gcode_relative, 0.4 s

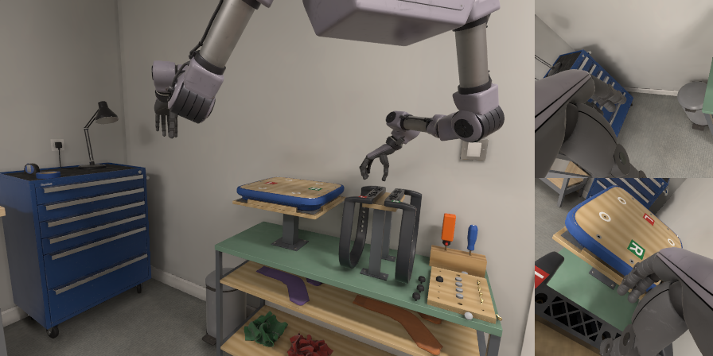R 458 -350 1076, -1 -1 -100, 74 67 -1, 56, tips 15 11 124, 24 82 126, 5 81 125, -14 82 122, -35 82 109. L 592 425 1232, 0 0 -100, -100 0 0, 96, tips 15 12 123, 26 -105 124, 5 -106 125, -16 -106 122, -40 -102 103. Base. Camera -536 387 1263, 95 -27 -17, -27 -96 2

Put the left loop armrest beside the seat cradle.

T1 G91 G1 X1.7 Y0.9 Z-21.9 A0.1 B-0.1 C0.0 S43.9
T1 M100 (thumb) 0.1 0.8 0.0
T1 M100 (index) -0.3 -0.6 0.0
T1 M100 (middle) 0.0 -0.7 0.0
T1 M100 (little) 0.1 -1.1 0.1
